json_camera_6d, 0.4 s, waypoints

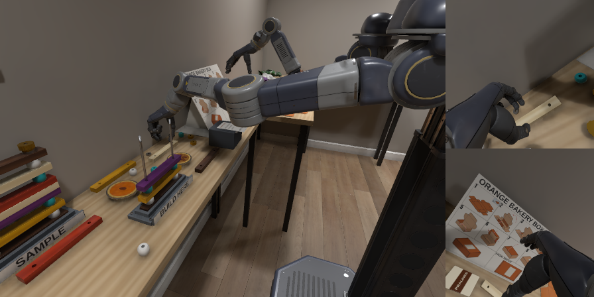R 76 -356 1078, -10 86 50, -91 -28 31, 96, tips 15 -12 123, 21 106 124, 4 106 125, -13 107 122, -28 104 102. L -221 -41 861, -1 90 44, 94 16 -30, 36, tips 15 -21 124, 24 -72 125, 6 -72 125, -10 -41 66, -21 -39 59. Base. Camera 412, 2 -90 -44
{"right": {"position": [0.076, -0.356, 1.078], "rotation": [-0.413, 0.425, -0.806, -0.906, -0.285, 0.314], "gripper": 0.096, "thumb": [0.015, -0.012, 0.123], "index": [0.021, 0.106, 0.124], "middle": [0.004, 0.106, 0.125], "ring": [-0.013, 0.107, 0.122], "little": [-0.028, 0.104, 0.102]}, "left": {"position": [-0.221, -0.041, 0.861], "rotation": [0.342, -0.411, 0.845, 0.939, 0.164, -0.301], "gripper": 0.036, "thumb": [0.015, -0.021, 0.124], "index": [0.024, -0.072, 0.125], "middle": [0.006, -0.072, 0.125], "ring": [-0.010, -0.041, 0.066], "little": [-0.021, -0.039, 0.059]}, "base": [0.000, 0.000, 0.000]}

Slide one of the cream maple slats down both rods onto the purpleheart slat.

{"right": {"position": [0.077, -0.356, 1.078], "rotation": [-0.413, 0.426, -0.805, -0.906, -0.284, 0.314], "gripper": 0.096, "thumb": [0.015, -0.012, 0.123], "index": [0.021, 0.106, 0.124], "middle": [0.004, 0.106, 0.125], "ring": [-0.013, 0.107, 0.122], "little": [-0.028, 0.104, 0.102]}, "left": {"position": [-0.221, -0.040, 0.873], "rotation": [0.342, -0.413, 0.844, 0.940, 0.168, -0.298], "gripper": 0.036, "thumb": [0.015, -0.021, 0.124], "index": [0.024, -0.073, 0.125], "middle": [0.006, -0.072, 0.125], "ring": [-0.010, -0.041, 0.066], "little": [-0.021, -0.039, 0.059]}, "base": [0.000, 0.000, 0.000]}
